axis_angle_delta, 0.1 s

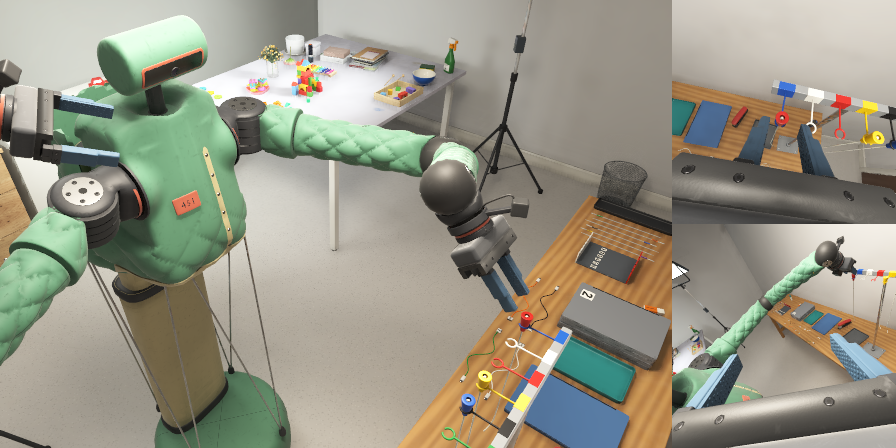R 347 -290 1696, 46 80 -39, 81 -55 -18, 110. L 922 -9 1460, 69 -4 -72, -7 -100 0, 36. Camera 1033 -655 2061, -46 64 -61, 81 58 0

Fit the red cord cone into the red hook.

right position: 0.0 0.0 0.0; rotation: -0.69 -0.72 -0.01 0.1
left position: 0.0 0.2 0.0; rotation: 0.27 0.83 0.48 0.1
